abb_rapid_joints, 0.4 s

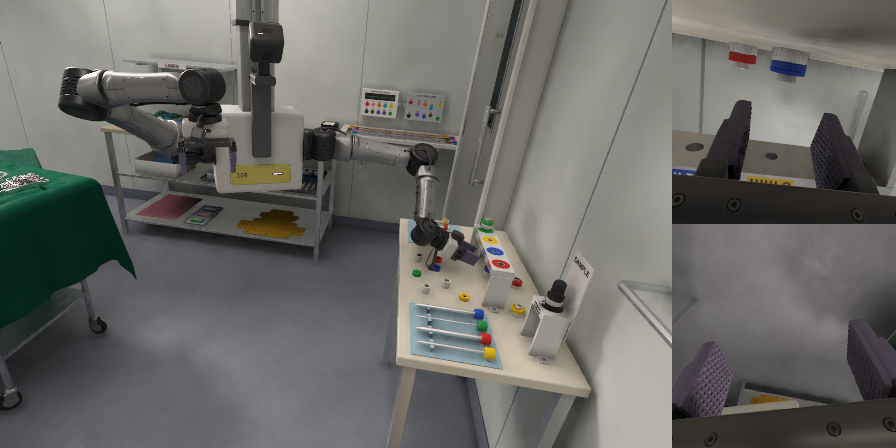R joints 129 38 -104 98 -59 96 -122, 485 -182 1184, 0 0 -100, 0 -100 0, 94. L joints 79 74 -109 101 9 -82 -63, 505 617 863, 44 83 -34, -88 47 0, 50. Torso joints 257. Base. Camera 1377 -204 1464, -84 33 -43, 33 94 7
T_ROB_R: MoveAbsJ [128.7,37.7,-104.4,97.6,-58.9,96.3,-122.3], vmax, fine, tool0;
T_ROB_R: g_MoveTo 94.0;
T_ROB_L: MoveAbsJ [79.2,74.3,-109.1,100.9,9.0,-81.9,-62.8], vmax, fine, tool0;
T_ROB_L: g_MoveTo 50.4;
Set_torso [256.5];
Set_base [0.0,0.0,0.0];

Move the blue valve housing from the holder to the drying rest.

T_ROB_L: MoveAbsJ [78.5,73.6,-108.9,97.3,9.0,-78.9,-62.7], vmax, fine, tool0;
